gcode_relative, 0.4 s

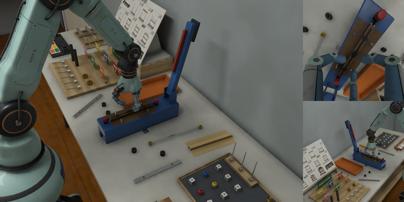R 391 66 118, 0 0 -100, 0 100 0, 39, tips 0 -28 133, 24 14 132, -24 14 132. Base. Camera 13 -769 863, 39 68 -62, 87 -49 0

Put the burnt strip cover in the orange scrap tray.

G91 G1 X0.7 Y3.5 Z-32.5 A0.0 B0.0 C0.0 S39.0
